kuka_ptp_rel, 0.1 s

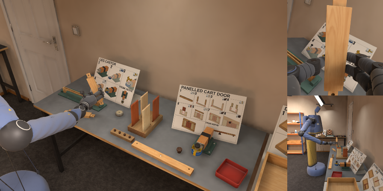R joints 36 64 -79 109 19 9 125, 744 -199 213, 66 74 -11, 72 -60 35, 38, tips 0 -30 176, 15 30 178, -15 30 178. Torso joints 891. Base. Camera 319 -1587 1101, 42 73 -54, 86 -51 -2

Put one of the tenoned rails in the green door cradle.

PTP_REL {A1 -2.02, A2 -3.51, A3 0.76, A4 0.39, A5 3.76, A6 -5.08, A7 -0.17}
GRIP(23.0)
SET_torso({t1 2.0})
